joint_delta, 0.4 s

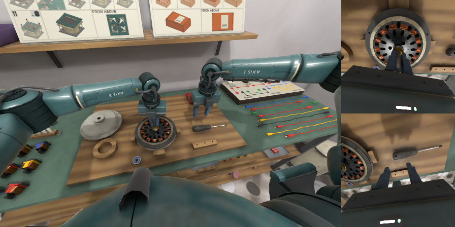R joints 106 51 -111 107 -83 79 -127, 445 -235 147, 0 0 -100, 0 -100 0, 45. L joints 87 9 -93 82 -93 86 -119, 467 -21 109, 0 0 -100, -21 -98 0, 14. Torso joints 386. Base. Camera 109 -18 517, 70 -16 -70, -22 -98 0

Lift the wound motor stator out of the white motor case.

R498494501500500499506500 L535505525509530535501486
